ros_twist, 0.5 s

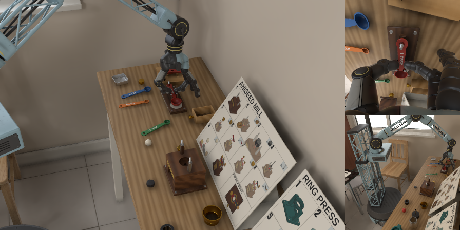R 829 1 40, -13 -15 -98, 93 -36 -7, 8, tips 0 -19 159, 30 94 176, 0 12 161, -30 94 176. Camera -75 -1192 1156, 46 61 -64, 80 -59 1

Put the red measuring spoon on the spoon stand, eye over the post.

twist: {linear: {x: -0.005, y: 0.003, z: 0.028}, angular: {x: 0.02, y: -0.01, z: -0.03}}
gripper: {position: 0.015}
thumb: {thumb_x: 0.000, thumb_y: -0.019, thumb_z: 0.007}
index: {index_x: 0.000, index_y: 0.024, index_z: -0.010}
middle: {middle_x: 0.000, middle_y: 0.025, middle_z: 0.006}
ring: {ring_x: 0.000, ring_y: 0.024, ring_z: -0.010}
